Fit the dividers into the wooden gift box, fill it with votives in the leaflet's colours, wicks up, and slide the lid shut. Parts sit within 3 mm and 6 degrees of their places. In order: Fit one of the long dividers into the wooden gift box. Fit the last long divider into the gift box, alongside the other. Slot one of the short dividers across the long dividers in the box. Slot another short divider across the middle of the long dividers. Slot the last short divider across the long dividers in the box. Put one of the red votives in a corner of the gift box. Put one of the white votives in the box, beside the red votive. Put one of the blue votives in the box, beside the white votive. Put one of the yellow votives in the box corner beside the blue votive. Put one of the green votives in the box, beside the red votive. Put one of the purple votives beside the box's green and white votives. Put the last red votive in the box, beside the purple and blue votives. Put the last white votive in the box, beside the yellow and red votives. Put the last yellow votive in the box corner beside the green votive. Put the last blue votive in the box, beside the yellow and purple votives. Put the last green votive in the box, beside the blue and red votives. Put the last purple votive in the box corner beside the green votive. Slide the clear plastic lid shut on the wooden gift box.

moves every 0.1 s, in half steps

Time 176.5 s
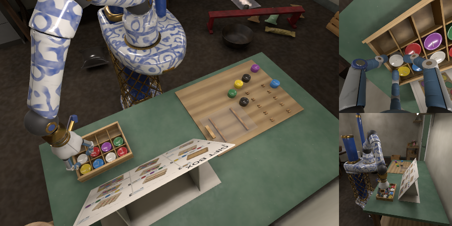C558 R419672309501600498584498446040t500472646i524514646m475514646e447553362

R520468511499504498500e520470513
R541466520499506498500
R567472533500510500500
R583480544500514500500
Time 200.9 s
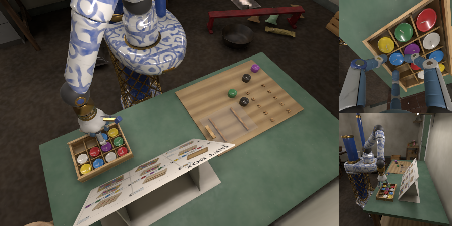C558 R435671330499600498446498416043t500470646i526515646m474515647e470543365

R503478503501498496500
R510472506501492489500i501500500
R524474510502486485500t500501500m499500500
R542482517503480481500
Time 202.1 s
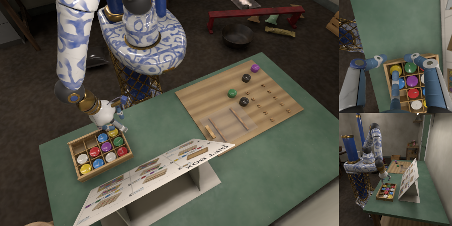C558 R452666338532594509481516403044t500470646i526515646m474515647e462540368

hold
hold
R500512500
R500524500
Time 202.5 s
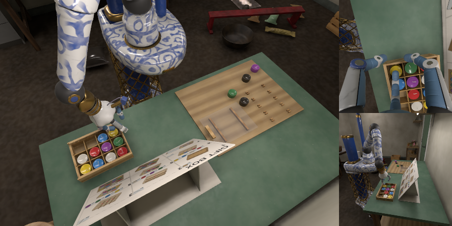C558 R452668338532594510481516403044t500470646i526515646m474515647e461540368

R500526500
R500522500
R500516500
R500508500
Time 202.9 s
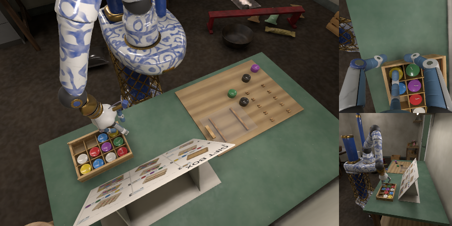C558 R452672338532594509481516403043t500470646i526515646m475514646e460544366

R502504501
R507502504
R507502504
R505502503m497502501
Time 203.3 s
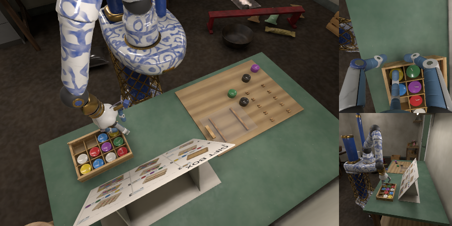C558 R453672338532594509481516403043t500470646i526515646m476514646e460543366

R505502503
Rm496503502
R505502503m495503502
hold
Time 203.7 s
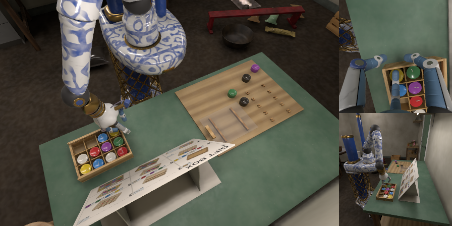C558 R454672339532594509481516403043t500470646i526515646m476515646e460543366

R505502503m494503502
hold
Rm493503502
hold
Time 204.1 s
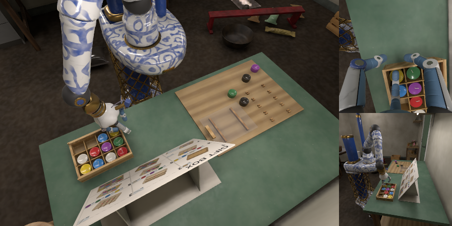C558 R454672339532594509481516403044t500470646i526515646m475515646e461543366

R501494502m493503503
R501484502
R501474502m495501502
R502470499m502499499
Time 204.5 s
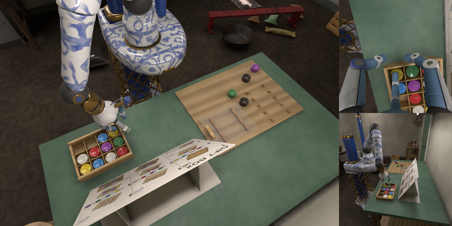C558 R454668339532594509481516403048t500470646i526515646m468518649e461541368

R502478499502500499500m504498498
Rm505498498
hold
hold
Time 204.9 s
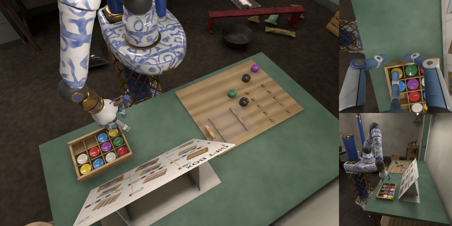C558 R454666339532594510481517403045t500470646i526515646m473516647e462539369

R493512496
R486524494
R488526495
R495522497
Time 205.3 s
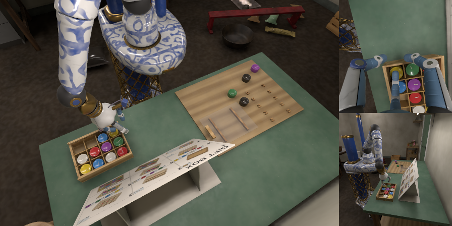C558 R452670338533594510481517403045t500470646i526515646m473515647e460542366

R500516500
R500508500
R502504501
R505502503m498501501
